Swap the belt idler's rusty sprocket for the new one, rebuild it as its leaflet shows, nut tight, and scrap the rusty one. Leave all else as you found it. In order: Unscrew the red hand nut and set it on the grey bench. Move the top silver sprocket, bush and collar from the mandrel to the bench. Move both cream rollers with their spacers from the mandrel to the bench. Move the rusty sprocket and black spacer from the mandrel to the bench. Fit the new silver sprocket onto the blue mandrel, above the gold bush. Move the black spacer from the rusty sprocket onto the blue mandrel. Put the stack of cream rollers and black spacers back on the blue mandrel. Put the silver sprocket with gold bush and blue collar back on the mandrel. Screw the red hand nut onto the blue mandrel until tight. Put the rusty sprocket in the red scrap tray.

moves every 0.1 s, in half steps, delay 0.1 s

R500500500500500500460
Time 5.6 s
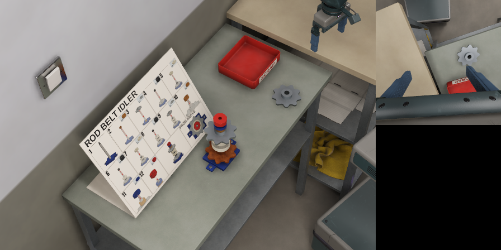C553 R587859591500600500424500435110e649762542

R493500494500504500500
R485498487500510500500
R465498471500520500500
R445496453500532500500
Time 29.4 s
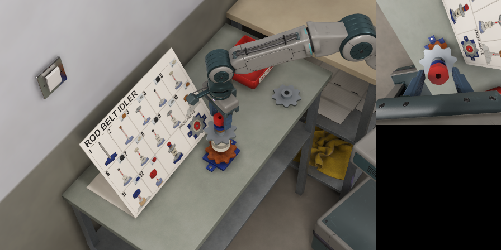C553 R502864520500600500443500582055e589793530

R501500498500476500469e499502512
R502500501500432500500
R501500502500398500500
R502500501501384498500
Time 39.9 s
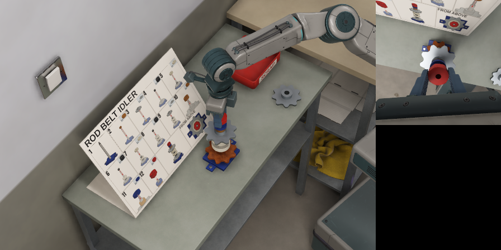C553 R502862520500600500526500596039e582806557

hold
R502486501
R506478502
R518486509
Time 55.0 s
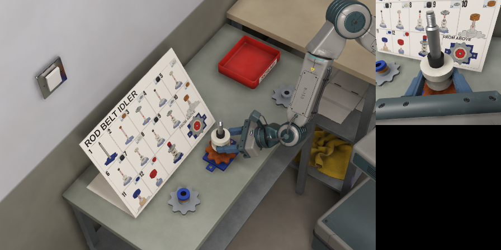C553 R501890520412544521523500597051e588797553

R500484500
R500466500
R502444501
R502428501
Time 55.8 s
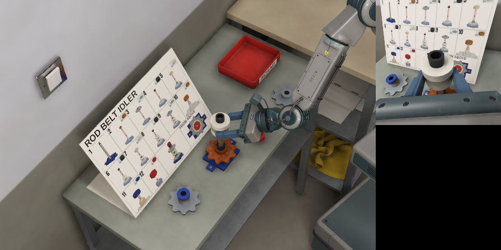C553 R501869520412544521523500597051e600784550

R501422496e546464490
R500434485500496500500
R497456460500490500500
R494488440500486500500
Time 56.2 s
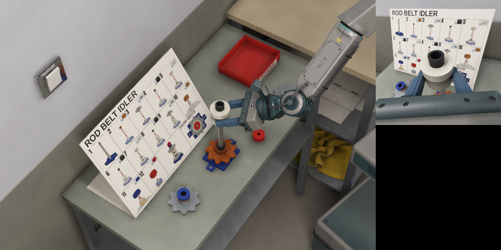C553 R501855518412544519521500598051e610777548

R494524427500484500500
R494554427500484500500
R494580434499484502500
R494596442499486502500
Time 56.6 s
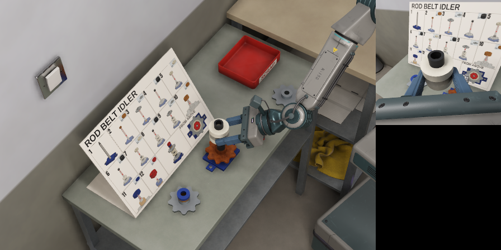C553 R500859505411544510511500599051e605780546

R497602445500486500500
R497602443500486500500e426574496
R497600443500486500500e429580492
R497600451500488500500e436580490
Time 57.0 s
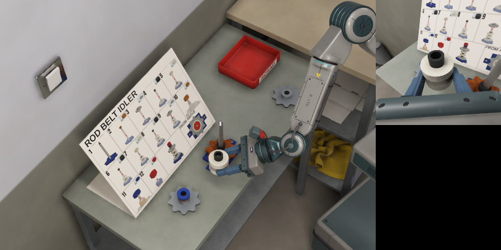C553 R499882491410544500500500600051e589793545

R498592464500490500500
R500580479
R500558492
R501540496
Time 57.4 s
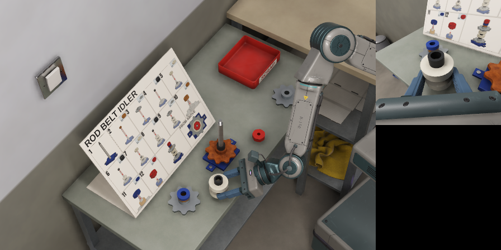C553 R498899485410544495495500600051e578809542

R500524500
R500514500
R502506501
R502502501
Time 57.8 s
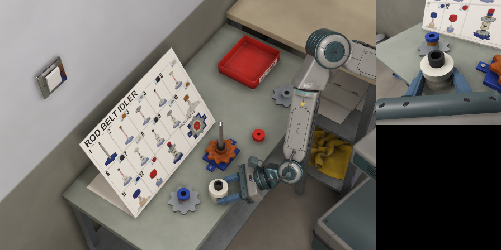C553 R498905484410544495495500600051e575814541

hold
hold
R500500500
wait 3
R500500500500500500520
hold
hold
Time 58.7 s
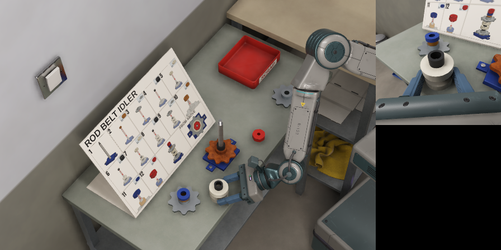C553 R498905484410544495495500600070e575814541

hold
R502496501
R508490502
R520478504
R539458509
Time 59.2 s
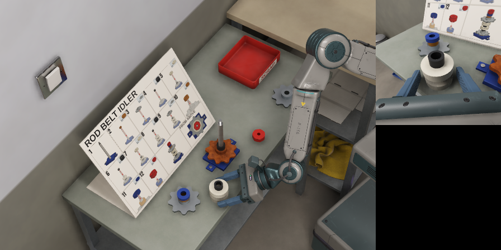C553 R499905484410544495495500600071e576813541

R551442519500504500500
R548446545500510500500
R534464570500518500500
R512486597500524500500
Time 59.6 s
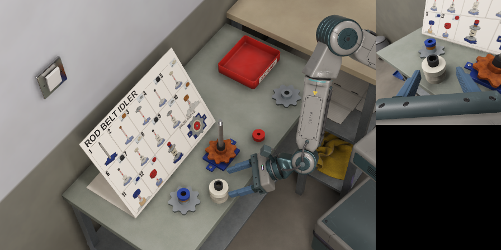C553 R508895489410544498498500600071e583802544

R495500607500526500500e512492537
R483510605500526500500e504506537
R478514593500524500500e498512530
R473516565500516500500
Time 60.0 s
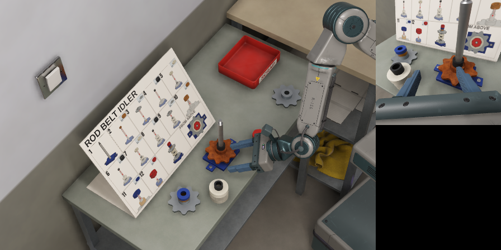C553 R509893507411544511513501599071e586799551

R468516541500508500500
R467514520
R474510511502502501500
R486506504
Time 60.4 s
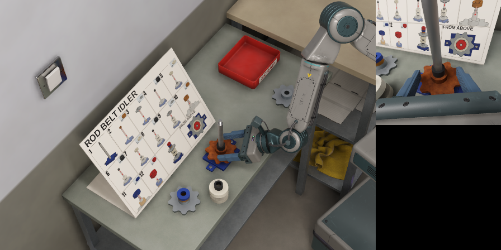C553 R501897520412544520523501597071e584802554

hold
hold
R501498498500500500460
R501498498500500500460
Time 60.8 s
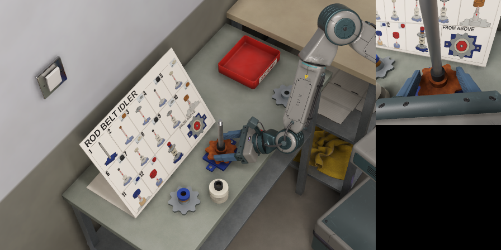C553 R500898521412543521523500597071e583804554

R500500500500500500460
R500500500500500500486
R500500500
R500494500
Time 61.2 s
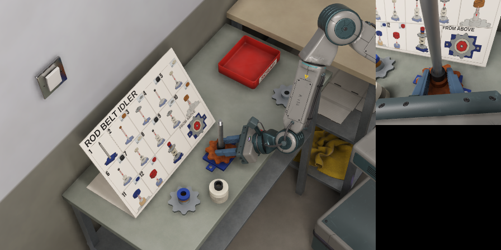C553 R500898520412543521523500597033e583804554

R500482500
R500460500
R500438500
R500426500
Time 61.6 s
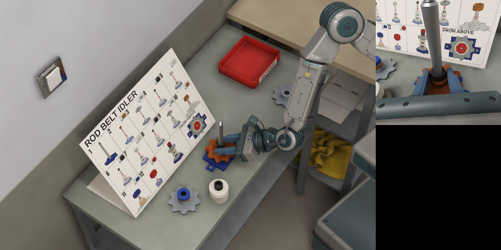C553 R500894520413544521523500597033e585801553

R502420499e546450499
R502420501e546452499
R500420500
R501420498
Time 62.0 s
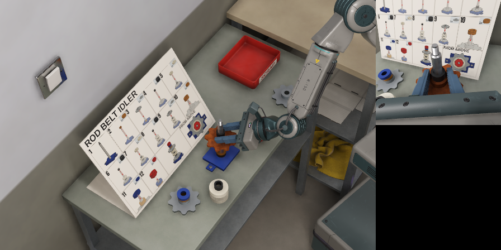C553 R500879521413544521523500597033e594790553

R500422500
R502422501
R502422501
R506430508
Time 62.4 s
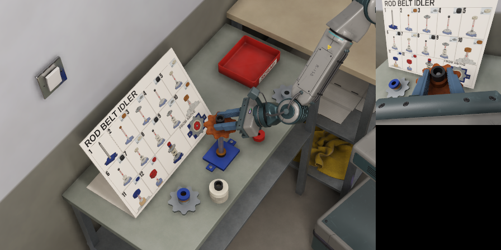C553 R500863520413544521523500597033e605781550

R512444522500504500500
R522470546500508500500
R533498568499510502500
R538532579499510502500
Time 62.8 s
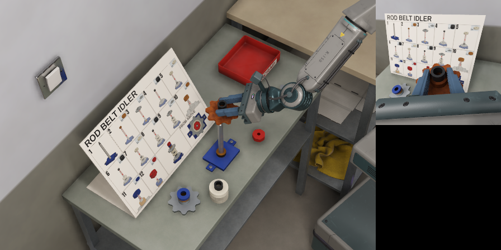C553 R502852525413544523526500597033e614774548

R537560575500510500500
R531580565500510500500e473524542
R529588560500508500500e461534549
R529590558500508500500e457540548
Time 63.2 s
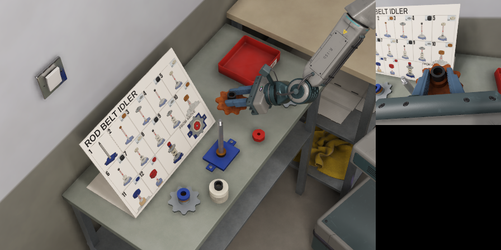C553 R509863540415544529532500595033e615775554

R528590556500508500500
R527592551500508500500
R526592553500508500500
R523590542501506498500
